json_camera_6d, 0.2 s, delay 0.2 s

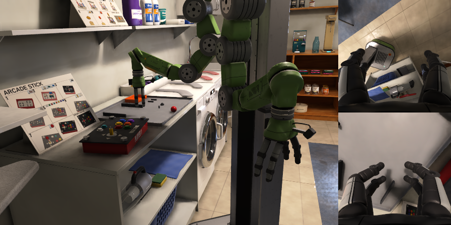R -159 -53 1542, 4 96 28, 11 28 -96, 44, tips 18 -30 146, 18 30 147, -18 29 147, -18 -29 147. L 317 155 816, 5 96 29, -79 22 -58, 126, tips 18 74 147, 18 -74 147, -18 -74 147, -18 74 147. Base. Camera 477, -5 -96 -29
{"right": {"position": [-0.159, -0.053, 1.542], "rotation": [0.994, -0.070, 0.089, 0.105, 0.275, -0.956], "gripper": 0.044, "thumb": [0.018, -0.030, 0.146], "index": [0.018, 0.030, 0.147], "middle": [-0.018, 0.029, 0.147], "ring": [-0.018, -0.029, 0.147]}, "left": {"position": [0.317, 0.155, 0.816], "rotation": [0.616, 0.203, -0.761, -0.786, 0.216, -0.579], "gripper": 0.126, "thumb": [0.018, 0.074, 0.147], "index": [0.018, -0.074, 0.147], "middle": [-0.018, -0.074, 0.147], "ring": [-0.018, 0.074, 0.147]}, "base": [0.000, 0.000, 0.000]}

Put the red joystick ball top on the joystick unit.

{"right": {"position": [-0.079, -0.072, 1.617], "rotation": [0.994, -0.015, -0.112, -0.102, 0.298, -0.949], "gripper": 0.045, "thumb": [0.018, -0.030, 0.147], "index": [0.018, 0.030, 0.147], "middle": [-0.018, 0.030, 0.147], "ring": [-0.018, -0.030, 0.147]}, "left": {"position": [0.317, 0.155, 0.816], "rotation": [0.616, 0.204, -0.761, -0.786, 0.216, -0.579], "gripper": 0.126, "thumb": [0.018, 0.074, 0.147], "index": [0.018, -0.074, 0.147], "middle": [-0.018, -0.074, 0.147], "ring": [-0.018, 0.074, 0.147]}, "base": [0.000, 0.000, 0.000]}
